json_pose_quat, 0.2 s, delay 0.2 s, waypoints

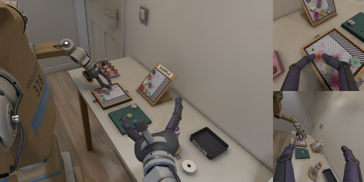R 350 -233 372, 35 93 -7, 86 -29 43, 126, tips 0 -74 146, 0 74 147. L 406 365 40, 60 -29 -74, -43 -90 0, 16, tips 0 17 146, 0 -16 146. Base. Camera 157 -562 718, 33 73 -60, 92 -38 5
{"right": {"position": [0.350, -0.233, 0.372], "rotation": [0.255, -0.494, -0.540, -0.632], "gripper": 0.126, "thumb": [0.000, -0.074, 0.146], "index": [0.000, 0.074, 0.147]}, "left": {"position": [0.406, 0.365, 0.040], "rotation": [0.078, 0.910, -0.208, 0.350], "gripper": 0.016, "thumb": [0.000, 0.017, 0.146], "index": [0.000, -0.016, 0.146]}, "base": [0.000, 0.000, 0.000]}

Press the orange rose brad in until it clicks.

{"left": {"rotation": [0.054, 0.923, -0.143, 0.354], "gripper": 0.002, "thumb": [0.000, 0.013, 0.145], "index": [0.000, -0.011, 0.145]}}
